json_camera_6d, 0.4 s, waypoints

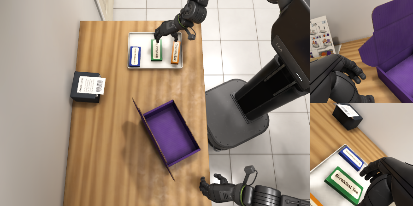R 53 -280 1064, 0 27 96, -100 0 0, 67, tips 13 -1 105, 18 79 106, 3 79 105, -10 79 102, -23 79 90. L 190 259 824, -13 -15 98, 95 -29 8, 32, tips 13 -17 105, 18 -61 105, 3 -62 105, -11 -62 102, -23 -63 92. Base. Camera 1056, 0 -26 -96
{"right": {"position": [0.053, -0.280, 1.064], "rotation": [0.004, 0.964, -0.268, -1.000, 0.004, -0.001], "gripper": 0.067, "thumb": [0.013, -0.001, 0.105], "index": [0.018, 0.079, 0.106], "middle": [0.003, 0.079, 0.105], "ring": [-0.010, 0.079, 0.102], "little": [-0.023, 0.079, 0.090]}, "left": {"position": [0.190, 0.259, 0.824], "rotation": [-0.276, -0.943, -0.185, 0.953, -0.294, 0.078], "gripper": 0.032, "thumb": [0.013, -0.017, 0.105], "index": [0.018, -0.061, 0.105], "middle": [0.003, -0.062, 0.105], "ring": [-0.011, -0.062, 0.102], "little": [-0.023, -0.063, 0.092]}, "base": [0.000, 0.000, 0.000]}

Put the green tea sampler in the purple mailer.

{"right": {"position": [0.009, -0.262, 1.119], "rotation": [0.005, 0.966, -0.257, -1.000, 0.006, 0.001], "gripper": 0.067, "thumb": [0.013, -0.001, 0.105], "index": [0.017, 0.079, 0.106], "middle": [0.003, 0.080, 0.105], "ring": [-0.010, 0.079, 0.102], "little": [-0.023, 0.080, 0.090]}, "left": {"position": [0.190, 0.259, 0.824], "rotation": [-0.275, -0.944, -0.183, 0.953, -0.293, 0.079], "gripper": 0.031, "thumb": [0.013, -0.018, 0.105], "index": [0.018, -0.061, 0.105], "middle": [0.003, -0.062, 0.105], "ring": [-0.011, -0.062, 0.102], "little": [-0.023, -0.064, 0.092]}, "base": [0.000, 0.000, 0.000]}
